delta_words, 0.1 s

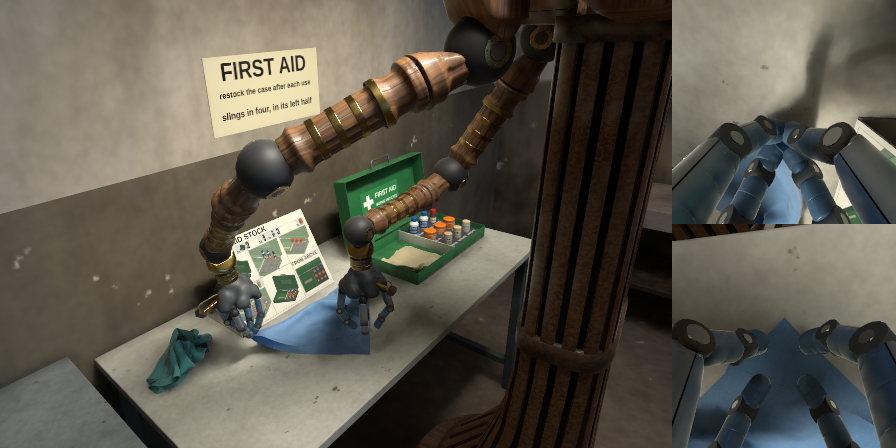R 45 776 1080, 4 100 -4, -100 4 6, 44, tips 0 -32 179, 32 0 178, 0 32 179, -32 0 179. L -286 784 1083, 18 98 7, -98 18 -5, 0, tips 0 9 180, 11 1 181, 0 -10 179, -10 -1 178. Base. Camera 1678, -2 40 92, 100 5 0

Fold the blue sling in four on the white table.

R down 6 tipaway 0 open 1t500500500i500500500m500500500r500500500 L right 0t500475483i462499473m499533475r532501477 B500500500
